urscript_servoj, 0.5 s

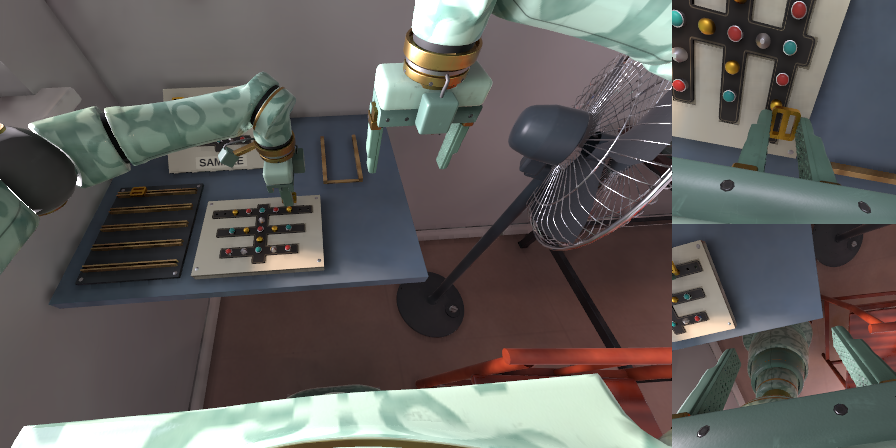R joints 104 35 -80 113 -124 125 35, 421 -128 242, 0 0 -100, 0 -100 0, 90. L joints 87 18 -92 79 -129 99 -58, 530 68 55, 0 -1 -100, 100 0 0, 24. Torso joints 311. Base. Camera 147 -6 506, 55 -4 -83, -8 -100 0
servoj([1.8178, 0.6181, -1.4008, 1.9779, -2.1617, 2.1795, 0.6190]) # right
rq_move(47) # right
servoj([1.5218, 0.3126, -1.6008, 1.3859, -2.2591, 1.7280, -1.0148]) # left
rq_move(199) # left
set_torso([0.311])
set_base([0.000, 0.000, 0.0000])

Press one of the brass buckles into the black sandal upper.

servoj([1.8171, 0.6194, -1.4000, 1.9789, -2.1614, 2.1788, 0.6192]) # right
servoj([1.4929, 0.2291, -1.6073, 1.3395, -2.2720, 1.7069, -0.9654]) # left
rq_move(227) # left
set_base([0.000, 0.000, 0.0003])
